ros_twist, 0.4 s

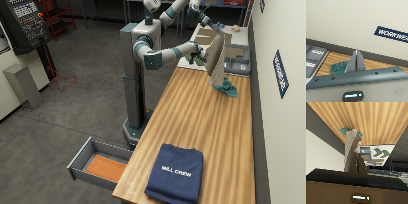R 538 -118 1210, 32 67 -67, -91 40 -3, 3. L 613 6 1386, 85 2 -53, 21 -93 30, 4. Base. Camera 640 -1539 1941, -27 73 -63, 94 33 -2

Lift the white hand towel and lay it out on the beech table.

right_twist: {linear: {x: -0.046, y: -0.011, z: 0.033}, angular: {x: -0.28, y: 0.07, z: 0.12}}
right_gripper: {position: 0.000}
left_twist: {linear: {x: -0.046, y: 0.041, z: -0.010}, angular: {x: -0.21, y: 0.27, z: 0.35}}
left_gripper: {position: 0.005}
cmd_vel: {linear: {x: 0.000, y: 0.000}, angular: {z: 0.000}}
